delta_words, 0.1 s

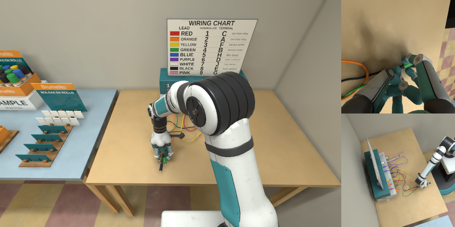R -36 708 413, 7 95 -30, -86 -10 -50, 26, tips 0 25 106, 25 -8 147, 15 22 148, 5 -11 124, 23 9 78. Base. Head 0 45. Camera 1557, 0 71 71, 100 0 0

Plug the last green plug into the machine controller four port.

R right 0 open 4t500503494i494502500m497495500r507494488l498498513
